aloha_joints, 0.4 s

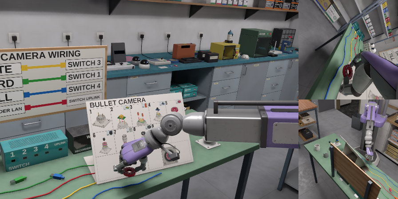R joints -18 81 128 13 -41 -51, 732 246 55, 28 -19 -94, 57 82 1, 16, tips 17 23 104, 17 75 105, 7 33 77, -8 30 70, -17 31 62. Torso joints 694. Base. Camera 300 890 604, 47 -81 -35, -85 -53 8
[-0.311, 1.412, 0.128, 0.233, -0.710, -0.885, 0.17, 0.017, 0.023, 0.104, 0.017, 0.075, 0.105, 0.007, 0.033, 0.077, -0.008, 0.030, 0.070, -0.017, 0.031, 0.062, 0.694, 0.000, 0.000, 0.000]

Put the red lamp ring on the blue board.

[-0.162, 1.421, 0.058, 0.394, -0.789, -1.151, 0.00, 0.017, 0.025, 0.103, 0.018, 0.071, 0.104, 0.007, 0.033, 0.078, -0.008, 0.030, 0.069, -0.017, 0.031, 0.063, 0.694, 0.000, 0.000, 0.000]
